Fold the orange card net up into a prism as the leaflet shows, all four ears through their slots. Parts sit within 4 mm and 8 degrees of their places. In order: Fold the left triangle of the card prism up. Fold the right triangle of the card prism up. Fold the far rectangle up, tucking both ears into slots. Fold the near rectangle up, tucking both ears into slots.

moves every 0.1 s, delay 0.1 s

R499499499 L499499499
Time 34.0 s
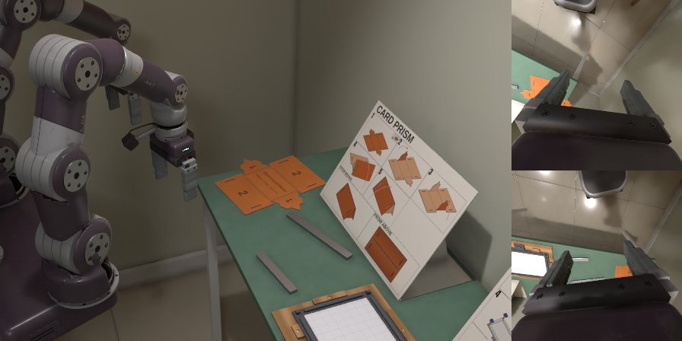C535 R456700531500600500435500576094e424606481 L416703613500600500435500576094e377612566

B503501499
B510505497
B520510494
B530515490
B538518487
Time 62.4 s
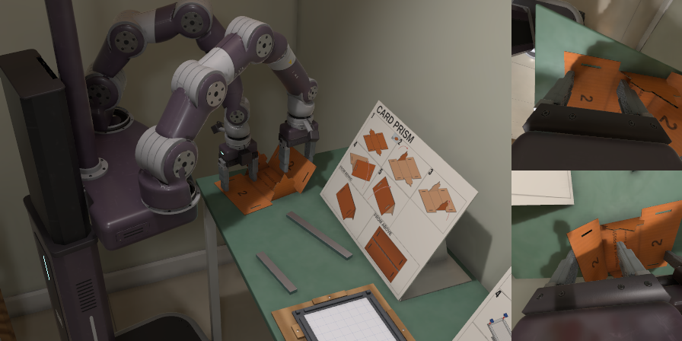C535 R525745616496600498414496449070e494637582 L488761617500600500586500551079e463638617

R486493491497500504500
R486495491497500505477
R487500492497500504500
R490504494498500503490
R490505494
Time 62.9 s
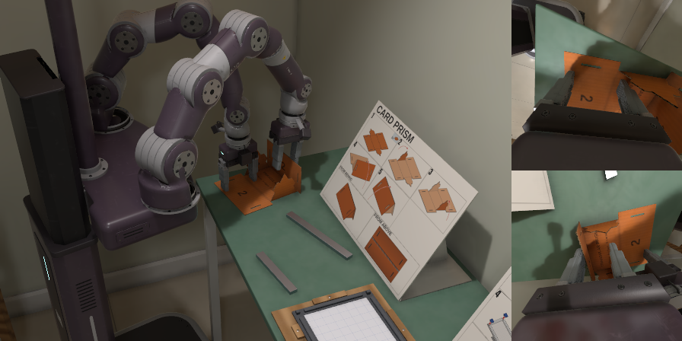C535 R518743612489599494415488450036e493635581 L488761617500600500586500551079e463638617

R489504493
R490503494
R491504495
R492504495
R491505495
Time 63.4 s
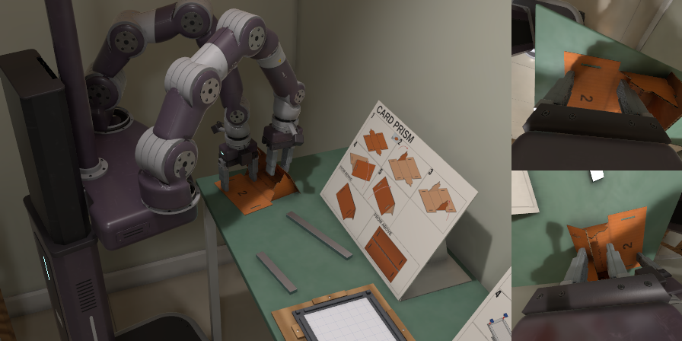C535 R513745609489599493415487450036e491634580 L488761617500600500586500551079e463638617

R493504496
R495503497
R501500500
R506496504
R507495505
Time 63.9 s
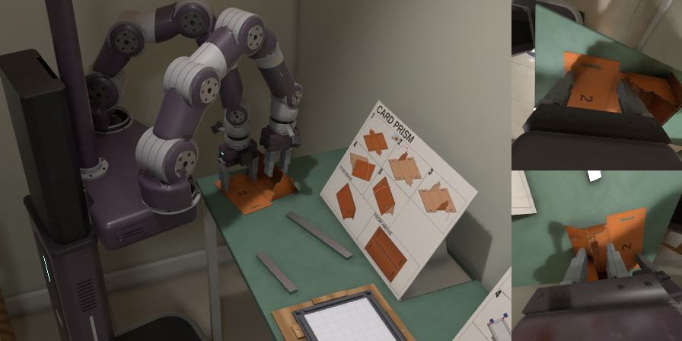C535 R513745609489599493415487450036e491634580 L488761617500600500586500551079e463638617

R505496503
hold
hold
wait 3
R501500500
hold
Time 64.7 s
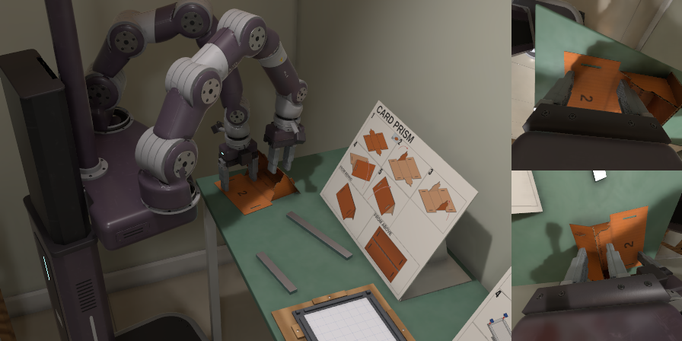C535 R515744610488599493415486450036e492634581 L488761617500600500586500551079e463638617

hold
hold
R499490501506500504500 L499499500500500500481
R498482502513500508482 L498493496
R495484506517500510500 L494492479501500497500
R492492509517500510464 L489494463503500495500
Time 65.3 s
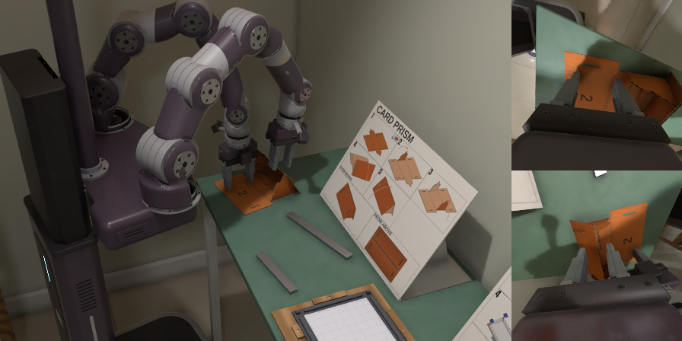C535 R515740611481598505416486448022e493631575 L487760616501600500586499551060e461636614

R493500508517500510500 L492500472
R496505506516500510500 L498504489
R498509505511500507500e516509497 L501506499e502503499
R499510502506501503500 L501505501
L502503502500500499500
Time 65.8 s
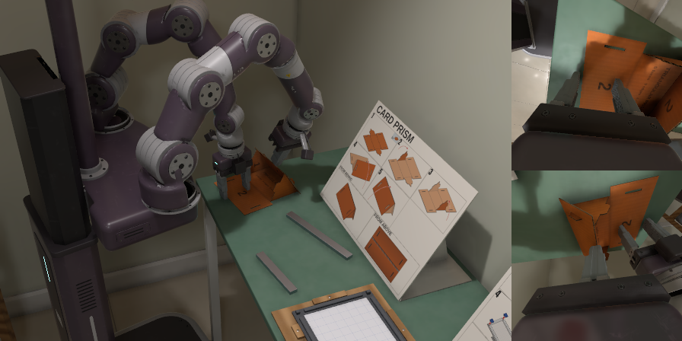C535 R513741615466589529418487444000e499634572 L485761607504600503586495551060e460637608

R498505499 L504500503
L504498503
L503494502
L504487502
L505482502
